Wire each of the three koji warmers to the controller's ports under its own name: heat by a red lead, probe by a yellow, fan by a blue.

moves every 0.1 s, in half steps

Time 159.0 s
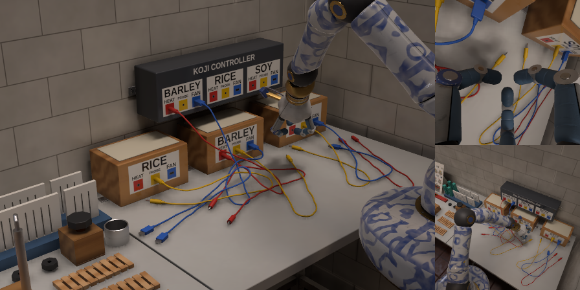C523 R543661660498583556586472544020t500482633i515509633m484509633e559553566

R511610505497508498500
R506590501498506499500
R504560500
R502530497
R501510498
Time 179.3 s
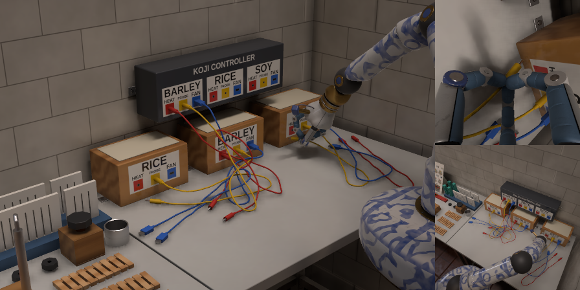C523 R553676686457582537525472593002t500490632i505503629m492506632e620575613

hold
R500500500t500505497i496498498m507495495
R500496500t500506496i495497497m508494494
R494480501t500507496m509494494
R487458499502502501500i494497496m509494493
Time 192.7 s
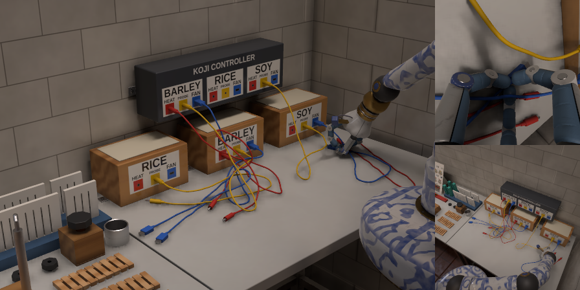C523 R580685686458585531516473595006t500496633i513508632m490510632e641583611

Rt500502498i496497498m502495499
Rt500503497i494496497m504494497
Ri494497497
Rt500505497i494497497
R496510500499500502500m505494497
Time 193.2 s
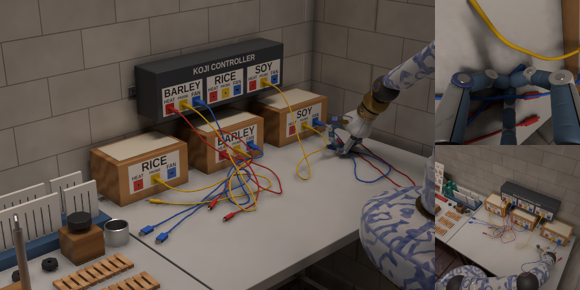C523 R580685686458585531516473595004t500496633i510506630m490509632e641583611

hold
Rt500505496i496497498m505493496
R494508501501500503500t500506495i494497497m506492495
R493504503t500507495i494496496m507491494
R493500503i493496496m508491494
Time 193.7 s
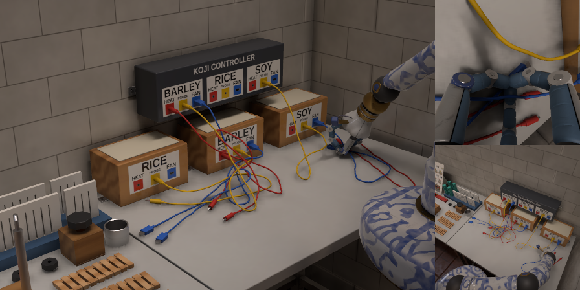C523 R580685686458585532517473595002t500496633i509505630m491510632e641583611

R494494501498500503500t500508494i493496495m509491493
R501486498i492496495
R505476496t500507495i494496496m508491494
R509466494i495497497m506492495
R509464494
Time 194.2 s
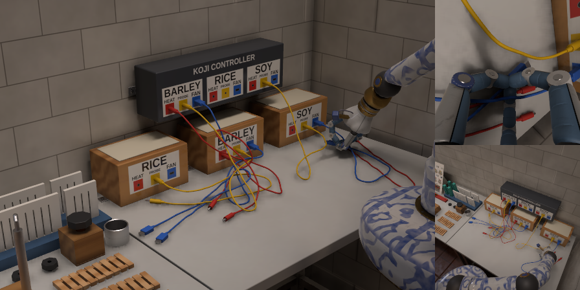C523 R580680686456584531517474595002t500496633i509505631m491509633e643581609

R505474496t500507495
hold
hold
hold
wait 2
R502500501
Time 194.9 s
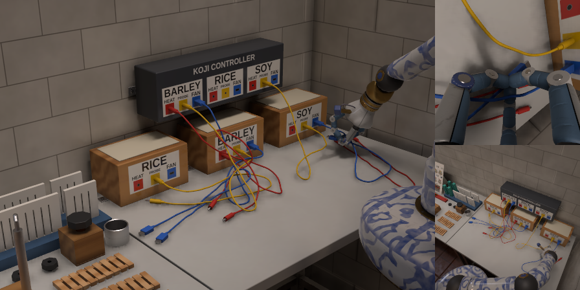C523 R581677685456584531517474595002t500496633i509505631m491509633e644578608

hold
hold
hold
R497478501i494497496m507492494
R496450502501502498500t500508494i493496495m508491493
R493422500
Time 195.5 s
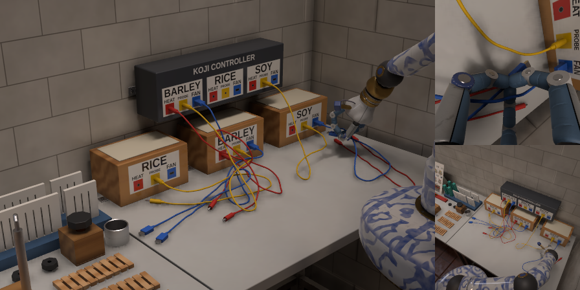C523 R581672686457584532518474595002t500496633i508505631m491509633e643575607

R488402500502504501500
R477394500502506501500
R461398499503508499500e469444474
R434414499503510499500t500509493i492495494m509491491e448448482
R417430501503514499500t500510492i491495493m511490490e427450485
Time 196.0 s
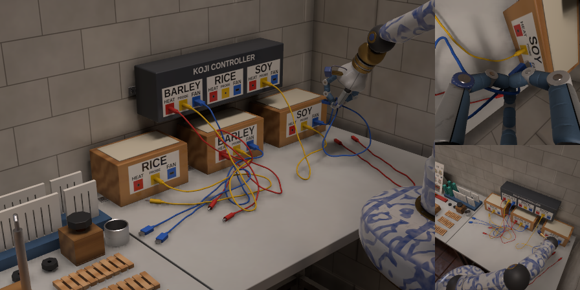C523 R572647686459584536523472593002t500496633i508505631m491509633e636560600

R405436498504518500500t500511491i489494492m512489489e411452485
R403440497506520499500e407458483
R406452508506518499500e406476492
R410468524506516499500e410498505
R432492531504510498500
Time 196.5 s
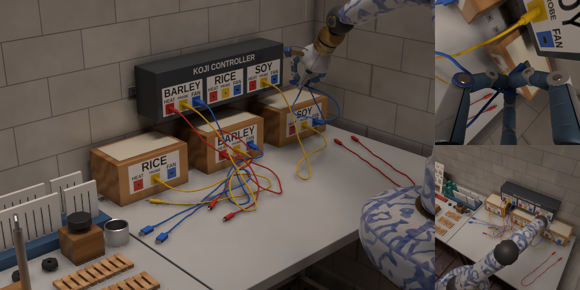C523 R548634688467583545538468587002t500496633i508505631m491509633e612553598

R458508530
R481510519
hold
R500500500
hold
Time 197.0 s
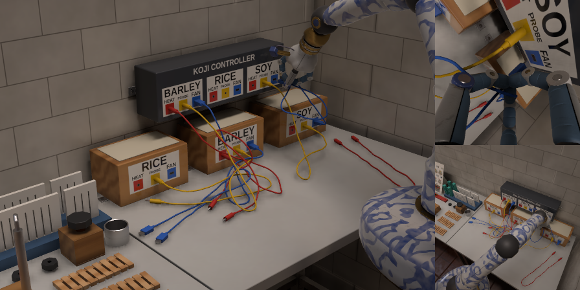C523 R542636692468583546539467586002t500496633i508505631m491509633e607557601

hold
hold
hold
hold
hold
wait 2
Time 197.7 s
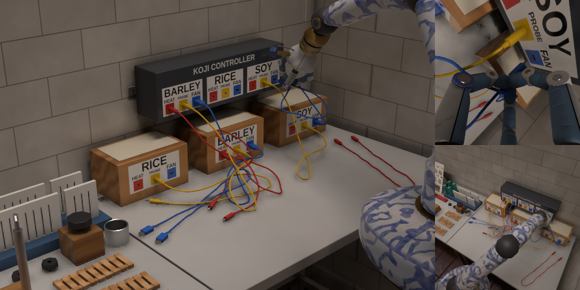C523 R542636693468583546539467586002t500496633i508505631m491509633e607557601

R495500504502502501500
R490500508504502500500
R489500510504502500500
R489498510
R492498509
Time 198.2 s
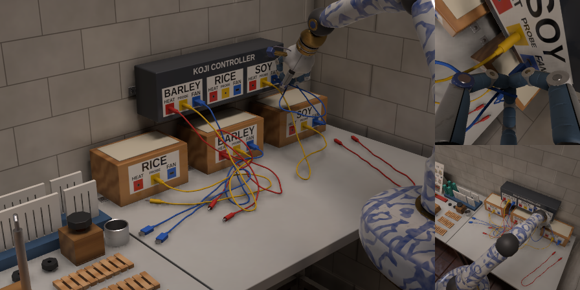C523 R541636695468582548540466585002t500496633i508505631m491509633e605558602

R492498509
hold
hold
R496498502502500501500
R493498503509500508500
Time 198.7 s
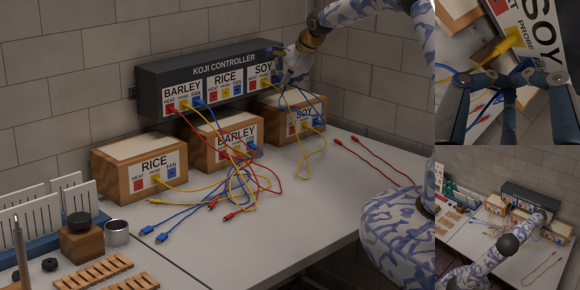C523 R540636696467581549541465584002t500496633i508505631m491509633e604558602

R492498505517498515500
R492498505522498518500
R492498505522500518500
R490498508514500511500
R488498512
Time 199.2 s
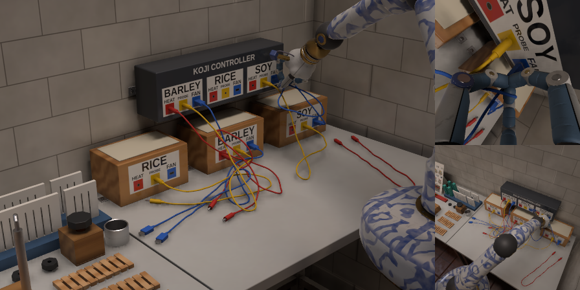C523 R539635696458568560546459579002t500496633i508504631m491509632e606555600

R487498513
R488498512502500501500
R484498514
R483498516
R481498516
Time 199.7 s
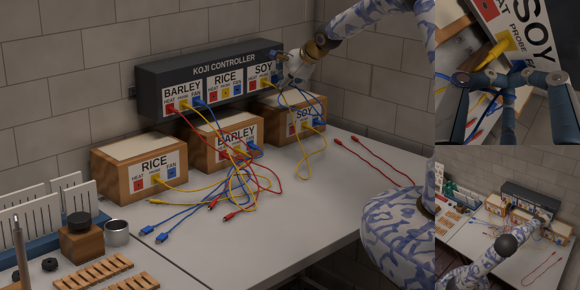C523 R539636697458568560546459579002t500495633i508504631m490508631e605556600

R478498520
R496502502500500500500
hold
hold
hold
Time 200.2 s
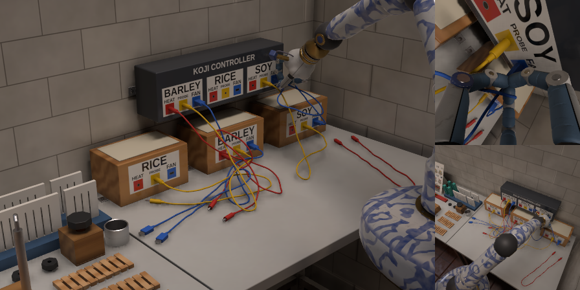C523 R539636697458568560546459579002t500495633i508504631m490508632e605556600

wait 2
R497500501
R499500497
R503502495
R505500491
R504500493
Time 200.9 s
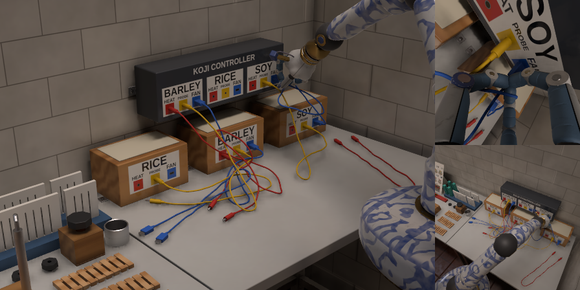C523 R539636697458568560546459579001t500496633i508505631m491509632e605555599

hold
hold
hold
R501498498
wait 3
Rt500511492i490494492m511490490
R504500498t500505495i494496495m507493493
R508502495t500495498i501500499m500497497
Rt500489500i504502502m496499500
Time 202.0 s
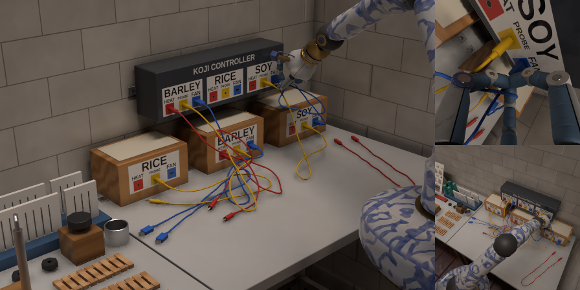C523 R539636696458568560546459579001t500495633i508505631m492509632e606555599

Rt500489500m494499501
Rt500492501m494499502
Rm496499501
Ri501501500m497499501
hold
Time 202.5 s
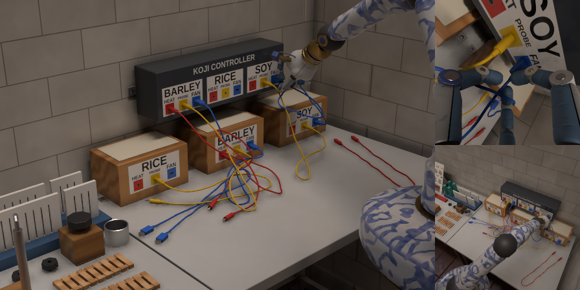C523 R540636696458568560546459579014t500484633i512507633m486507633e606554599

Rm501500500
hold
hold
Rt500501500
Rm501501500
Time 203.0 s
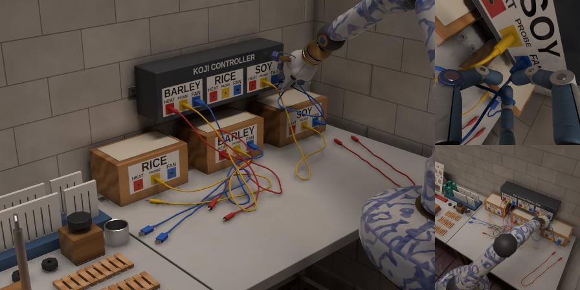C523 R540636696458568560546459579014t500485633i512507633m487507633e606554599

hold
Rm502501500
hold
Rm501500499
hold
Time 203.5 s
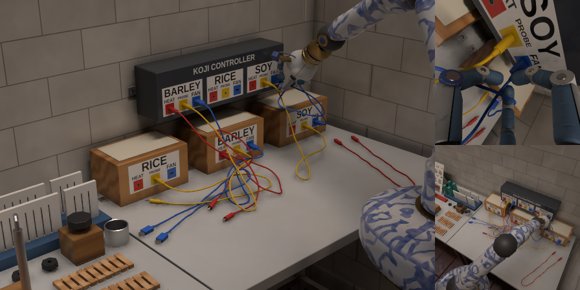C523 R540636696458568560546459579013t500485633i512507633m488508633e606554599

Rm501499499
hold
hold
R509500496495500497500t500494500i505503500m495502500
R519500493490498494500t500487500i510506500m488506500
R531502488485498491500t500483500i514508500m484509500
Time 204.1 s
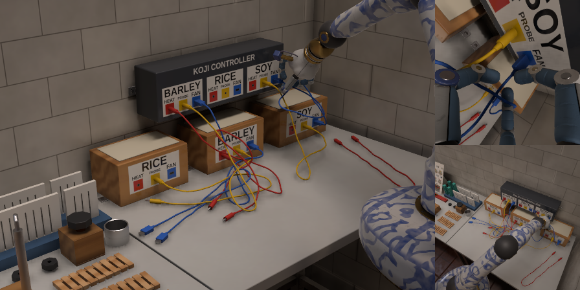C523 R543637695460572556544461581027t500477633i518511633m482510632e608555599

R540504485479498489500t500485504i516509506m483510506
R543506484477496488500t500486510i516509512m485509512
R542506486478496486500t500486513i513507512m486508513
R539510486480498487500i510506508
R539516486480498487500
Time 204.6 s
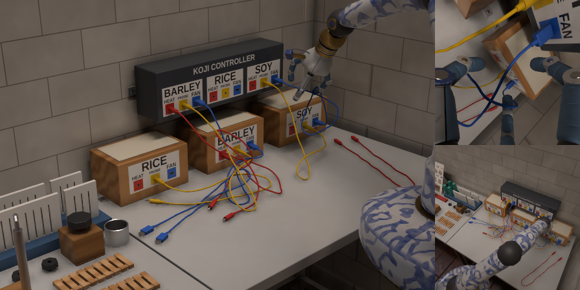C523 R552639691467585542539472588072t500457645i537522645m461522645e615556601

R540522489481498488500
R537526493483500489500
R534528495486500489500t500498499
R532530494487500487500t500499500
R532530494487500487500t500499500
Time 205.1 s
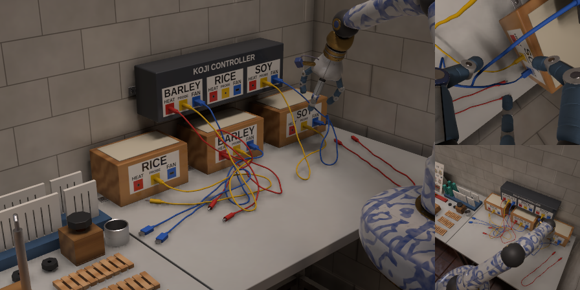C523 R563646688477593527535482592076t500454646i540523646m460523646e616560604

R532532494486500489500
R534530495486502489500
R535528496487502487500
R536526499487504487500
R537524504486506489500e500530519
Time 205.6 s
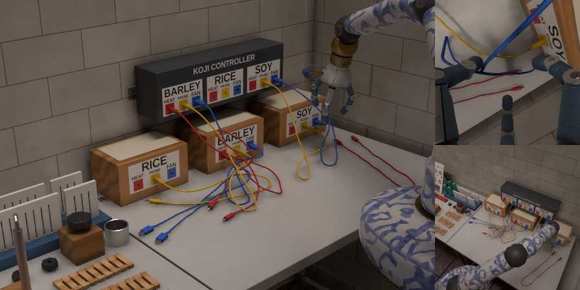C523 R573654687487598516536490593076t500454646i540523646m460523646e615565608

R540520508487508490500
R540516511487510490500
R532510508489508491500
R522506506494506494500
R512502503497504498500
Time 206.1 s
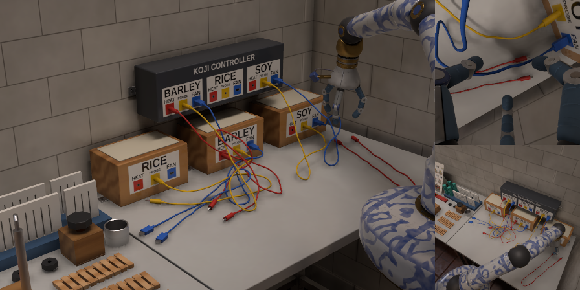C523 R581657689495600507541495591076t500454646i540523646m460523646e614572612

hold
hold
hold
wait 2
R500482500
R501464498503498499500t500503499i498498499m502499499
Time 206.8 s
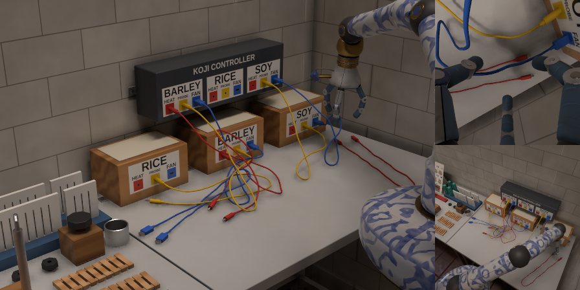C523 R581656689495600507542496591076t500454646i540523646m460523646e614572612

R515448498509496505500t500508494i493496493m507496493
R535446496513492510500t500511490i489494488m510494489
R560462497519488514500t500512488i489494488m511494488
R574490499523486516500t500511491i490494492m510494492
R569524503525486520500i491494496m510495496
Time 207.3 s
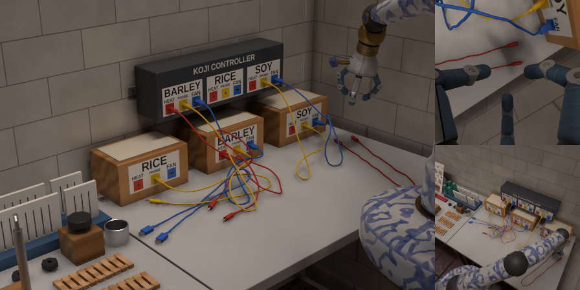C523 R592647689485597520535487593047t500469634i527516634m473516634e627561603

R552550507524488522500i491495499m509495499e589514482
R526568507521492520500t500502500i495497500m505497500
R504576509517496518500t500504500i496498500m505497500
R489582510517498515500t500506500i496498500m504497500
R484580511513500513500t500506500
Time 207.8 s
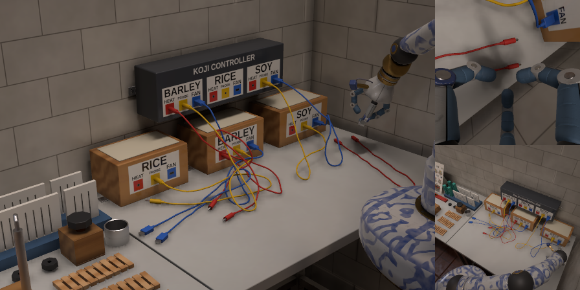C523 R597664691467588535532475591028t500476633i518511633m482510633e643569603

R469570516510500511500t500504500
R452558520506500506500t500504500
R453540518503500502500t500501499i497498498m504498498
R466522514t500505496i491495494m509495494
R481508507t500501499i498499499m502499499
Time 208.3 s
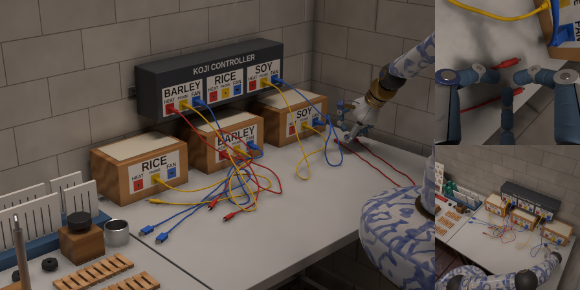C523 R588677696463584539533473590017t500481632i513508631m487507631e639579610

R493502503t500501501i502501502m497502501
Rm495503503
hold
R500500500t500497501i504502501m497502501
R493504503502498501500t500497500
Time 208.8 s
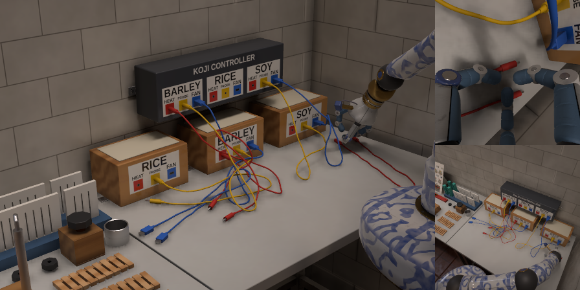C523 R587677696463584540534472590020t500482633i515509633m485509632e639579610

R486510508
R482512510501496503500m499501500
R482514510
R487516506502498501500
R490518505502498501500
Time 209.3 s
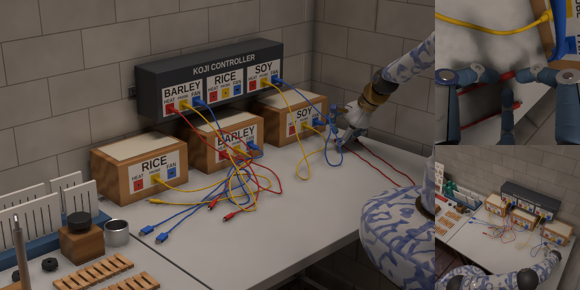C523 R583681698460583539532472591025t500479632i518510633m483510633e637583613

R494516501
R500512500500502500500t500503500i498499499m502499500
R501510498500516500500t500503499i497498498m503498498
R502506497500530500500t500502500i498499500m502499500
R501506494500536500500i499500500
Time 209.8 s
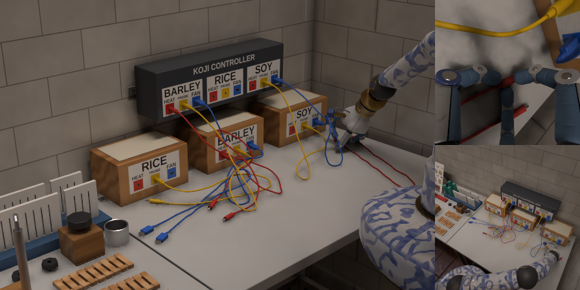C523 R583684698463583542538472588020t500482632i516509632m484509632e633582613

R500508496500538500500t500501500i497498499m503498499
R500510496500538500500t500503499i494496497m506496497
R499512497501536498500t500503499i494496496
R498510499501524498500t500502500i495497497m504496498
R499508502t500501501i497498499m503497499
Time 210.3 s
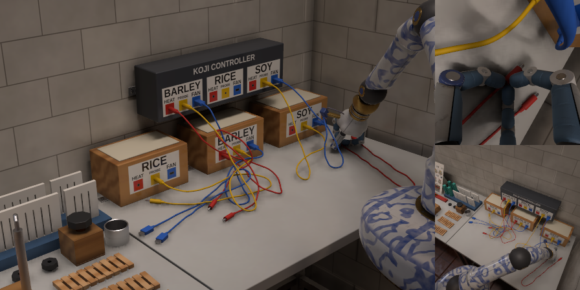C523 R584684697478583552565473571008t500488629i510506629m490507630e615574612

Rt500501501i497499500
hold
Rt500502500i498499500m503497498
hold
Rt500503499i497498499m504496497
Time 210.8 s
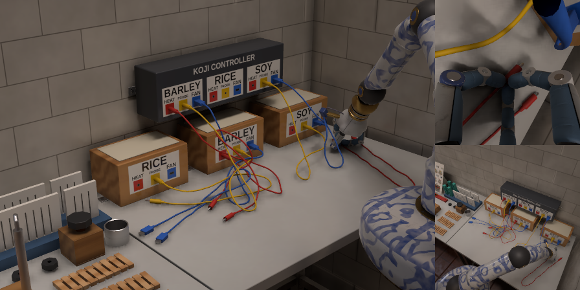C523 R584684697479583552565472570006t500488630i509505629m491506630e614573612

R499506502503502499500t500505497i494497497m507495495
R499504502t500506497
R499500502m507494494
R500492500t500507497i497498500m508494494
R502482497t500504499m506495496
